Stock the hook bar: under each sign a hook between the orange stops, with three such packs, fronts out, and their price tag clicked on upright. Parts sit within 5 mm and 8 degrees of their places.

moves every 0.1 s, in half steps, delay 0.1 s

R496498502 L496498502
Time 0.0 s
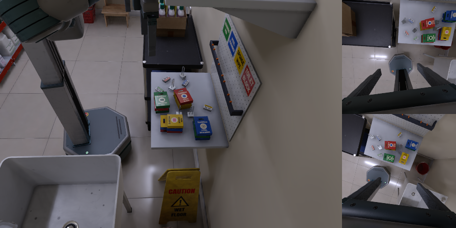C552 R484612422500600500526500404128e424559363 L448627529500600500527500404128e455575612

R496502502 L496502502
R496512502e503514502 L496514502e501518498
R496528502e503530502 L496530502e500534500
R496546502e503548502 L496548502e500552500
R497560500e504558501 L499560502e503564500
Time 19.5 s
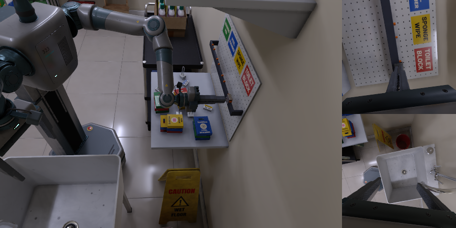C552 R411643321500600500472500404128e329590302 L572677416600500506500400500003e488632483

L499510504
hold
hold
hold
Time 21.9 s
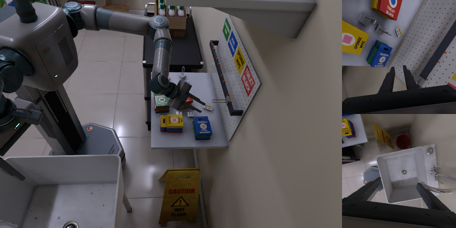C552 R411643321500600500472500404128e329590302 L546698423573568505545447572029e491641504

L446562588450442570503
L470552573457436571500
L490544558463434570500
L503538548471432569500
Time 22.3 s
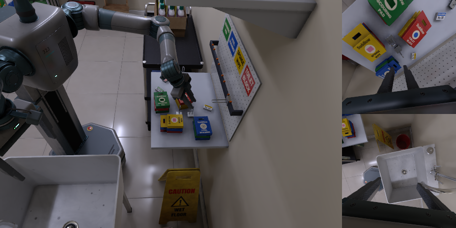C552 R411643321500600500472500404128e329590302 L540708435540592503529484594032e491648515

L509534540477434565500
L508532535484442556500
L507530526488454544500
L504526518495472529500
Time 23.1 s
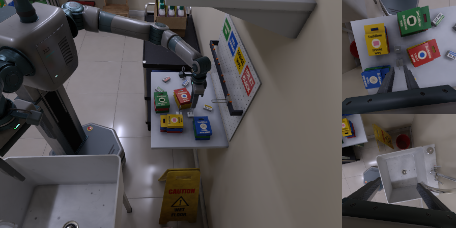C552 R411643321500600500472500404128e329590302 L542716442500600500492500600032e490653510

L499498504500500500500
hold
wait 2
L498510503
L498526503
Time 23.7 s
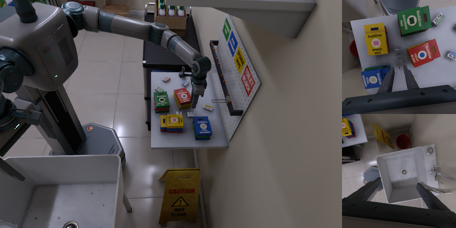C552 R411643321500600500472500404128e329590302 L542716442500600500492500600032e490653510

L498548503500502500500e496520492
L499564504
L499570504
L499570504
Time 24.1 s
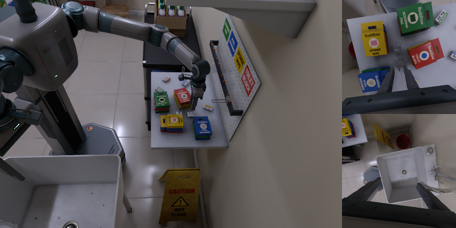C552 R411643321500600500472500404128e329590302 L542723442500600500493500600032e490655510

L498558503
L499544502
L498526503
hold
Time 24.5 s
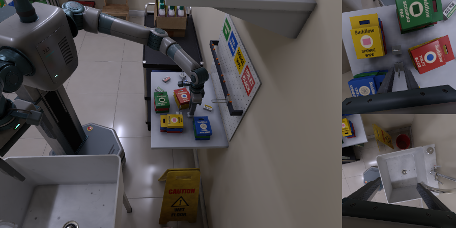C552 R411643321500600500472500404128e329590302 L542734442500600500493500600032e489661509

hold
L499498502501500498468
hold
hold
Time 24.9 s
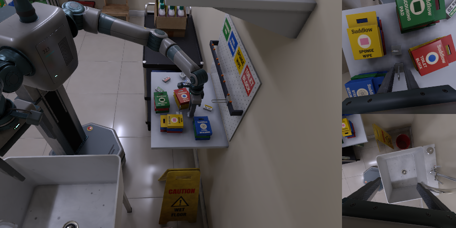C552 R411643321500600500472500404128e329590302 L542735442500600500493500600014e489662508

hold
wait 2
L500492503498502499500
L502482504498504496500
L509456507500514487500
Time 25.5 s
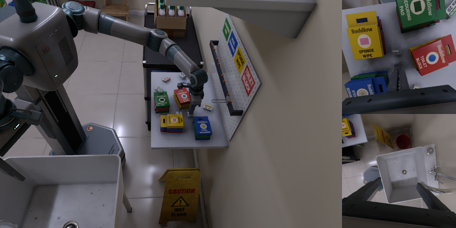C552 R411643321500600500472500404128e329590302 L542734442500600500493500600003e489661509

L519430512504526475500
L532400518509542459500
L541384519514554447500e509432560
L545382520520562439500e507432559
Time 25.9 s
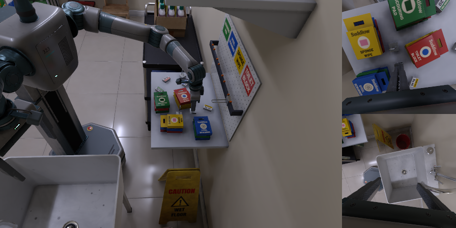C552 R411643321500600500472500404128e329590302 L546723444516599502509497600003e490654516

L541394519528564435500
L534416514535564433500
L527434511540560432500
L522446507546558435500
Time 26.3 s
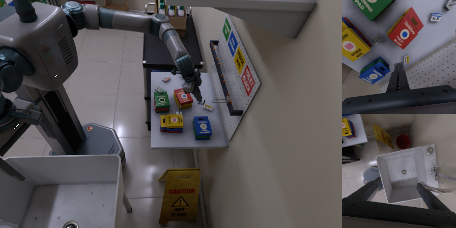C552 R411643321500600500472500404128e329590302 L553707446551586504538473589003e490645525

L519448505551554436500
L518448506556548435500
L515444507560542433500
L515432507565536434500
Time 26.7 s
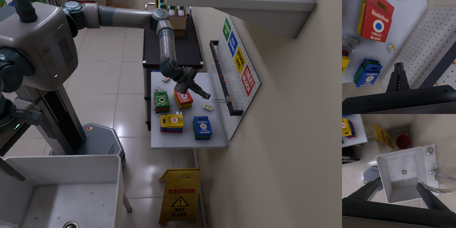C552 R411643321500600500472500404128e329590302 L556700447577563506545440566003e490642526

L517412508567530433500
L520384510568522436500
L521364512567516441500
L524372514557510450500
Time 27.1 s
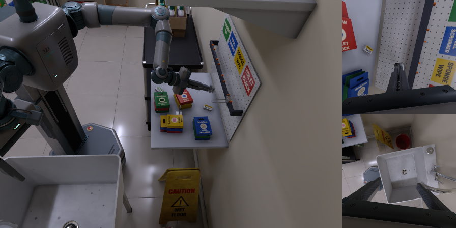C552 R411643321500600500472500404128e329590302 L560685448597524506522406525003e491634522

L526398513544504461500
L523438510527502475500
L515470507514500486500
L509488505
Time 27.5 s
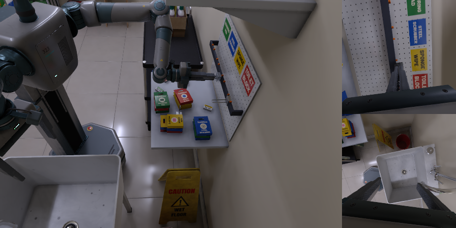C552 R411643321500600500472500404128e329590302 L564669449600502506502400501003e491627520

hold
hold
hold
L511498506
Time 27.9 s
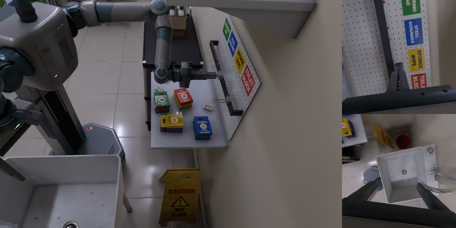C552 R411643321500600500472500404128e329590302 L565669450600500506500400500003e491628520

L522500507
L527508508
L521516506
L518518504
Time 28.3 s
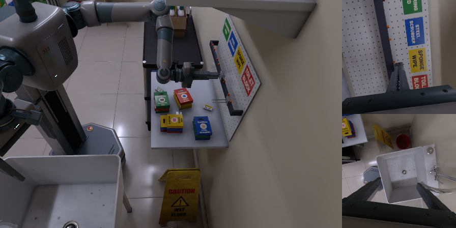C552 R411643321500600500472500404128e329590302 L568670450600500507500400500003e491629520

L515512504
L512506504
L508504503
L503508502
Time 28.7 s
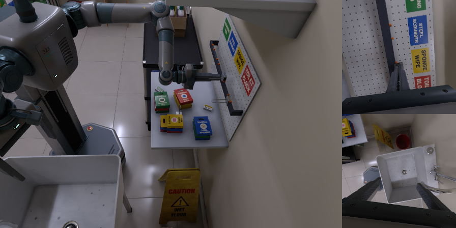C552 R411643321500600500472500404128e329590302 L570672450600500506500400500003e491630520

L502514504
L502514504
hold
hold
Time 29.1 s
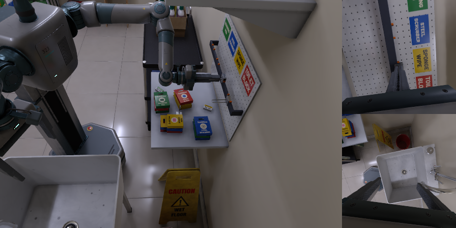C552 R411643321500600500472500404128e329590302 L570674450600500506500400500003e491631519

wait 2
L499508504
L499514504
L498520503
L498518503
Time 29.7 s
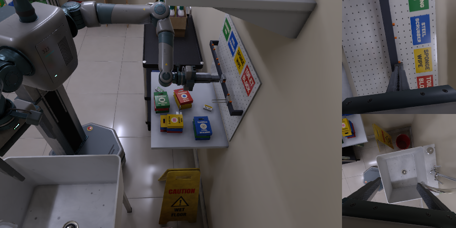C552 R411643321500600500472500404128e329590302 L570675450600500506500400500003e491632519

L498514503
L498510503
hold
L499502502
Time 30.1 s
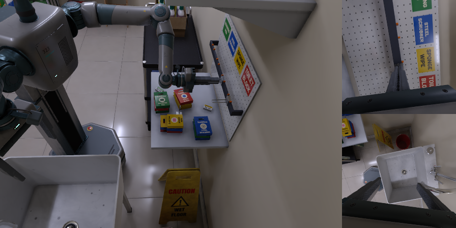C552 R411643321500600500472500404128e329590302 L570678450600500507500400500003e491634518

hold
hold
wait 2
L499500502500500500523
hold
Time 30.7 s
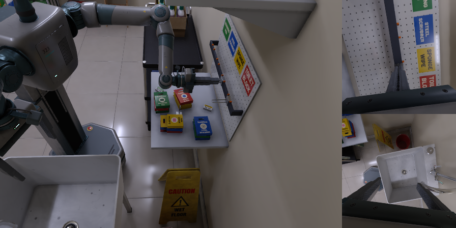C552 R411643321500600500472500404128e329590302 L570678450600500507500400500003e491634518

hold
L499496504
L495496503
L488496503
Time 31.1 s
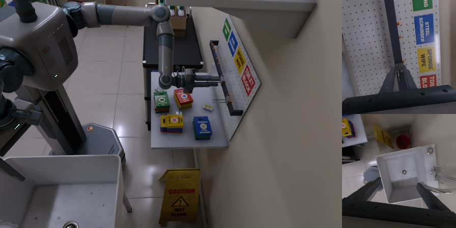C552 R411643321500600500472500404128e329590302 L570678450600500507500400500026e491634518

L481498495
L476496481
L485498460496500502500
L503500441489500504500
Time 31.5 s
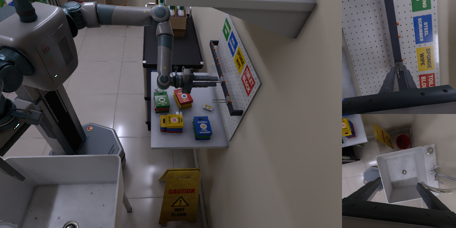C552 R411643321500600500472500404128e329590302 L567678447600500506500400500026e492634516

L507510437473498512500
L493522451450496522500
L465536473430492531500
L443544491416488536500e498540532
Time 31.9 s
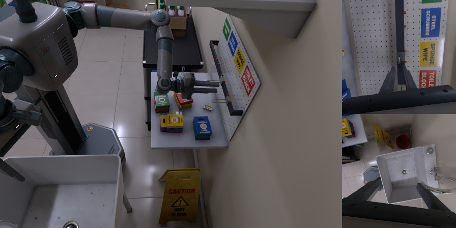C552 R411643320500600500472500404128e329590302 L568681439599509507507402517026e492637511

L429548503409482538500e497546536
L424550506408476540500
L421552507409468541500
L421550507412462540500
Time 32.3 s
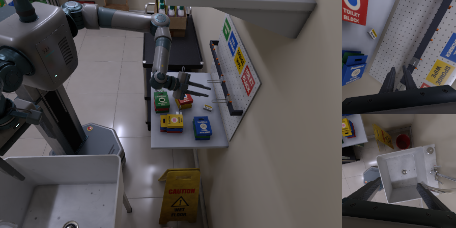C552 R411643321500600500472500404128e329590302 L555690439593537506523431569026e491647518

L419550505414456542503
L418550507417452541500
L418548507419446541500
L418548507425440540500
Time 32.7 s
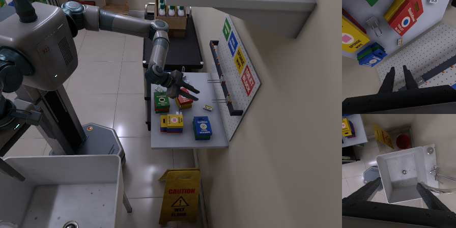C552 R411643321500600500472500404128e329590302 L542698439580560505512476596029e489658521

L417548506429436541500
L417548506434432542500
L422544505438428543503e488542496
L434540507443424544500e500498503
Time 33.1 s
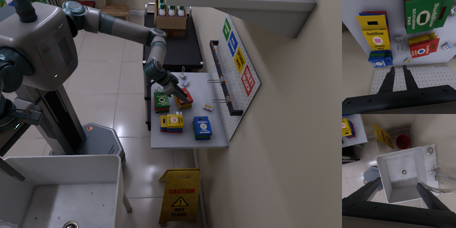C552 R411643321500600500472500404128e329590302 L529706440561579504476513596032e486669520

L453532509448418543500e512456507
L474524507453416544500e512458504
L489516507460412545500e510464500
L501512506464410546500e506480492
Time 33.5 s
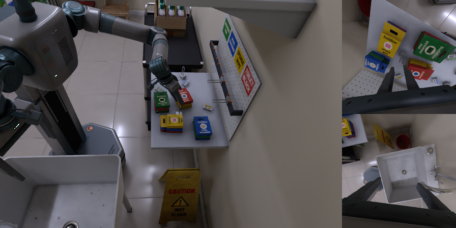C552 R411643321500600500472500404128e329590302 L524711441538593503432525569032e488664521

L503510505470410545500e505486484
L505510504477410546500e506482479
L505510504484418540500e504488478
L503514505488430534500
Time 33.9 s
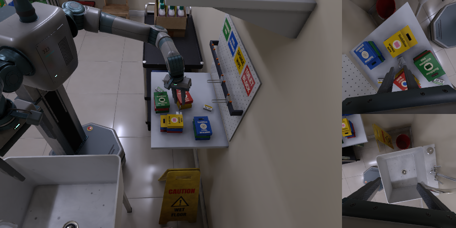C552 R411643321500600500472500404128e329590302 L524713441515599502405513529032e488662520

L502518504494450523500
L499518504496470515500
L500512503499486507500
L499506504
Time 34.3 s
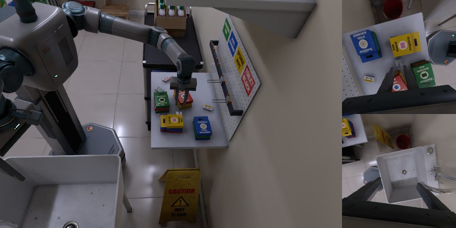C552 R411643321500600500472500404128e329590302 L525716441500600500400500501032e488662517

hold
hold
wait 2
L499512502498498499500
L499526502498496499500
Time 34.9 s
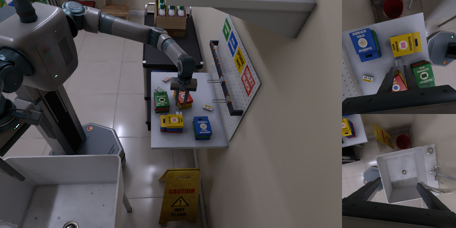C552 R411643321500600500472500404128e329590302 L525716441500600500400500500032e488663517

L500548503500494500500
L500562503500492500500
L500572503
L498570503
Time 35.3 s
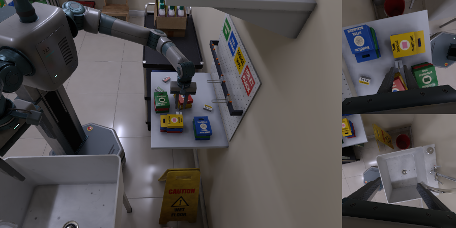C552 R411643321500600500472500404128e329590302 L525726441500600500400500497032e487668517

L498558503
L498544503
L499526502
hold
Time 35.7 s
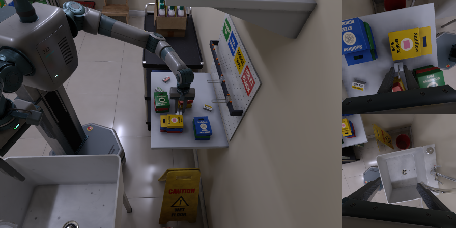C552 R411643321500600500472500404128e329590302 L525734441500600500400500496032e485672517

hold
L499498502498500499468
hold
hold
